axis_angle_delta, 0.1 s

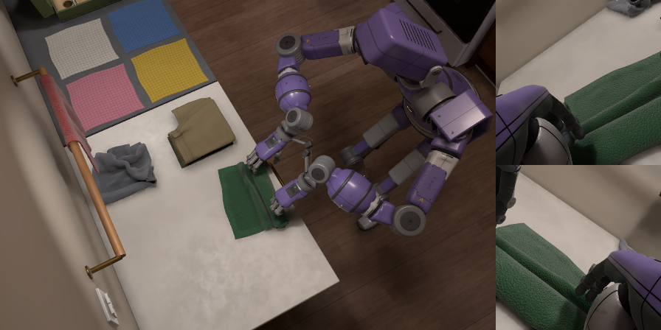R 567 -75 858, 16 4 -99, 99 0 16, 70, tips 15 4 124, 21 89 125, 4 90 125, -13 89 122. L 578 82 876, -1 -3 -100, -100 0 1, 40, tips 15 -19 124, 21 -74 125, 4 -74 125, -12 -75 121. Base. Camera 960 571 2415, -20 -39 -90, -89 46 0

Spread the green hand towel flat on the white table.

right position: 0.8 0.0 1.3; rotation: -0.04 1.00 0.00 4.5; gripper: 7.1; thumb: 0.0 0.0 0.0; index: 0.0 0.1 0.0; ring: 0.0 0.0 0.0
left position: 0.8 0.0 0.4; gripper: 4.0; thumb: 0.0 0.0 0.0; index: 0.0 0.1 0.0; middle: 0.0 0.0 0.0; ring: 0.0 0.0 0.0
base: 0.0 0.0 0.0
